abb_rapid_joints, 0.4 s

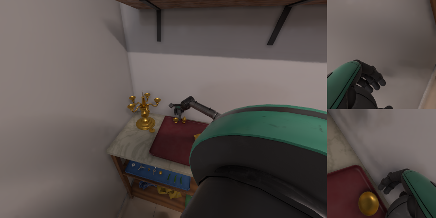R joints 3 61 0 73 45 -50 26, 453 -628 65, 0 0 -100, 83 -56 0, 60, tips 15 9 124, 24 84 125, 6 84 125, -10 40 66, -22 39 59. L joints -41 12 0 132 3 -54 6, 268 230 -13, -3 4 -100, -100 5 3, 39, tips 15 -20 124, 21 -74 125, 4 -74 126, -12 -75 122, -28 -76 109. Torso joints 378. Base. Head -46 34. Camera 70 -64 604, 57 -59 -57, -72 -70 1
T_ROB_R: MoveAbsJ [3.2,60.6,-0.1,73.5,45.3,-49.6,26.2], vmax, fine, tool0;
T_ROB_R: g_MoveTo 60.1;
T_ROB_R: Set_thumb [15.4,9.2,124.3];
T_ROB_R: Set_index [23.5,84.2,125.3];
T_ROB_R: Set_middle [6.4,84.4,125.0];
T_ROB_R: Set_ring [-10.2,39.9,65.7];
T_ROB_R: Set_little [-21.6,39.3,59.2];
T_ROB_L: MoveAbsJ [-41.1,11.7,0.2,131.9,2.9,-54.4,6.2], vmax, fine, tool0;
T_ROB_L: g_MoveTo 39.0;
T_ROB_L: Set_thumb [14.7,-19.6,124.3];
T_ROB_L: Set_index [21.0,-73.6,125.4];
T_ROB_L: Set_middle [4.1,-73.6,125.5];
T_ROB_L: Set_ring [-12.4,-74.6,121.7];
T_ROB_L: Set_little [-27.6,-76.5,109.2];
Set_torso [377.6];
Set_base [0.0,0.0,0.0];
Set_head [-45.7,34.1];

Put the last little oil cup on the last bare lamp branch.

T_ROB_R: MoveAbsJ [7.3,57.1,-3.6,69.4,42.5,-47.6,25.5], vmax, fine, tool0;
T_ROB_R: Set_thumb [15.4,9.3,124.3];
T_ROB_R: Set_middle [6.3,84.9,125.0];
T_ROB_R: Set_ring [-10.2,39.9,65.5];
T_ROB_R: Set_little [-21.4,39.4,59.3];
T_ROB_L: Set_thumb [14.8,-19.3,124.5];
T_ROB_L: Set_index [20.9,-73.8,125.5];
T_ROB_L: Set_middle [4.1,-73.7,125.2];
T_ROB_L: Set_ring [-12.5,-75.0,121.7];
T_ROB_L: Set_little [-27.5,-76.6,109.1];
Set_base [0.1,0.0,0.0];
